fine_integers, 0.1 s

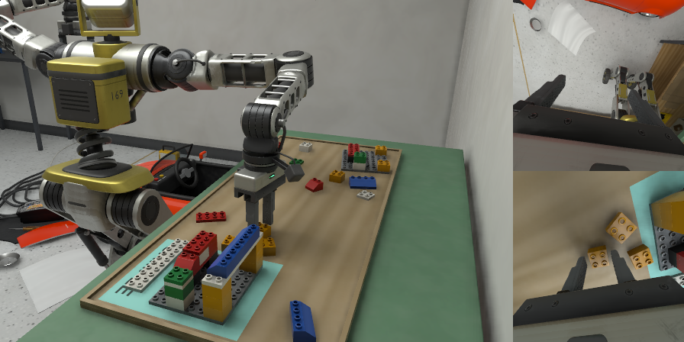R -243 -550 857, 0 0 -100, -98 19 0, 44. L 288 364 1074, 0 0 -100, 0 -100 0, 110. Base. Camera -951 -834 1272, 86 36 -37, 38 -92 0
-24277,-54987,85688,-20040,24172,21,4363,28835,36407,107355,-31415,-12,-2,11000,0,0,0

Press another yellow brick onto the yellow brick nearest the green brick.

-24271,-54982,84984,-20048,24185,25,4363,28843,36418,107349,-31416,-12,-1,11000,-8,-1,0
